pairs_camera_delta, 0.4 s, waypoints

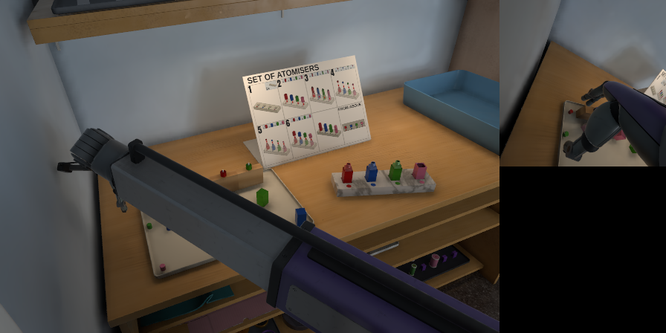R -300 68 881, 4 82 57, 5 -57 82, 82, tips 15 -1 122, 24 96 121, 6 95 123, -8 31 78, -18 32 70. Base. Camera 1466, -5 -82 -57

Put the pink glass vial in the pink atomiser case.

position x=+49 y=-20 z=+18 rotation rx=+1.0 ry=+13.7 rz=+9.1 grip=-30 thumb thumb_x=+0 thumb_y=+15 thumb_z=+0 index index_x=+0 index_y=-15 index_z=+2 middle middle_x=+0 middle_y=-18 middle_z=+0 ring ring_x=+0 ring_y=+0 ring_z=-1 little little_x=+0 little_y=+1 little_z=+0 | base forward=+0 left=+0 turn_left=+0.0
